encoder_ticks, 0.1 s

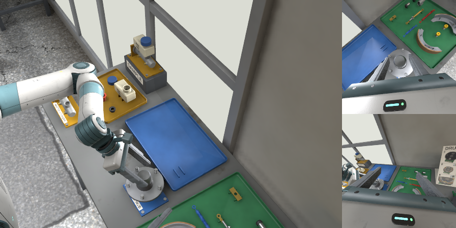R joints 24 52 33 140 -94 94 37, 486 -371 351, 79 44 -43, 30 -89 -35, 128. L joints 74 17 -75 129 -128 97 68, 522 -62 142, 45 -30 -84, -56 -83 0, 70. Torso joints 696. Camera 301 -598 1130, 33 55 -77, 87 -50 1
2317,2643,2428,3645,984,3114,2470,128,2888,2237,1197,3510,593,3152,2819,70,696

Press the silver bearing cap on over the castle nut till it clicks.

2316,2643,2429,3645,984,3114,2470,128,2936,2224,1241,3507,661,3182,2826,70,696
